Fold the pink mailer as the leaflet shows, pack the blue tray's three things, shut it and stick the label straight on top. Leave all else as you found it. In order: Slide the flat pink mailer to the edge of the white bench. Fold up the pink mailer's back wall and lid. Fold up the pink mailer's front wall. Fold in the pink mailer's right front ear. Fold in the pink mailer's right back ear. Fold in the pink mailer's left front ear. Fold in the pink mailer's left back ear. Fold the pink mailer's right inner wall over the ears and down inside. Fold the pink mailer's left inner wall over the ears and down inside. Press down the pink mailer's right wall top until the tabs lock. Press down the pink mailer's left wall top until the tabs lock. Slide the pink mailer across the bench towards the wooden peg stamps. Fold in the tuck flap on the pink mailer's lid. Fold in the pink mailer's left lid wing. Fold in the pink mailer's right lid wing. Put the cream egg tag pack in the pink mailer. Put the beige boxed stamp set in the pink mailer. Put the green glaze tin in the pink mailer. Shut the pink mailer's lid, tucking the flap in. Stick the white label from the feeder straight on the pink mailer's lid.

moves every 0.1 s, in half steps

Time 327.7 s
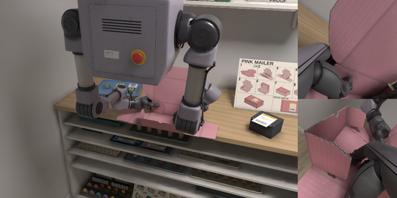C527 R551682542498600502407497535096t515488622i526606624m505606625r484606622l460602603e540631465 L516672574592523467467496406007t517454618i522433624m505430624r487430622l467430610e440632495

Lt500498500i499508499m500504500r500504500l501504500
L502502497501500498500t501492497i499509498m500504500
L502502497502500497500t502487493i499510497m500504499
L504502498t502483491i499512496m500504499
Lt503480489i499515495m500504498
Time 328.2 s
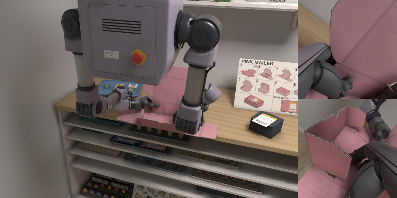C527 R551682542498600502407497536096t515488622i526606624m505606625r484606622l460602603e540631465 L516672575592521467467497406004t517453618i522434624m505434623r487433622l468433610e439632496

L504500498501502498500t503478487i499518494m500505498
Lt503478486i499519493
L505500496503500500500t503475485i498522492m500508498r500502500l500502500
Lr500504500l501503500
Li498523492m500509497l501503500
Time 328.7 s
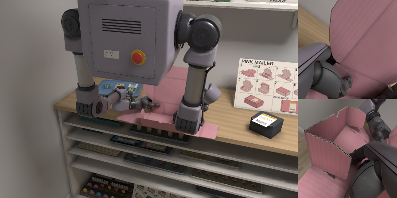C527 R551682542498600502407497536096t516488622i526606624m505606625r484606622l460602603e540631465 L516672575592521468467499405003t516452618i522434624m505435624r488436622l468435610e440632496

Ll501503500
Lt504475485r501507498
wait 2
Rm500490503
hold
L503504495
R501516491 L501508496
R500500493m500490502 L501512496500500500500
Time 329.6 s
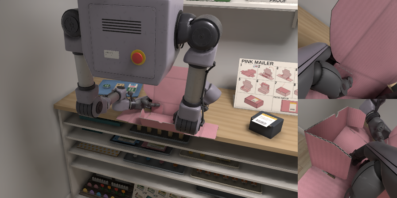C527 R551682542497600502407497536096t516488622i526606624m505606626r484606622l460602603e540631465 L516672575592521468467499405003t517452619i522434625m505435624r488438622l469437610e439632496

R500476497497500498500 L499514494499498502500
R506438495500504507500t500501501m500492501 Li498524491m500509497r500504499
R519408491506508516500t500497500m500504499
R552416468508510520500m500509498
R577442449508510520500 L499514492t501475484r500502499
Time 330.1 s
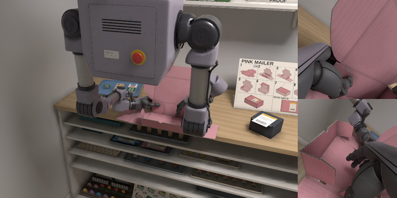C527 R555667540489599505409488540096t515489623i526606624m505601627r484606622l460602603e550631459 L516672576593521469468500405002t518452619i522433625m505435624r488438622l469437610e440632496

R595468435t500499500m500505499 Lt502474483i498526490m500510496r500505498l500501500
R594488429501504508500
R580510422501512506500
R565528411503524507500
R548546401504540508500
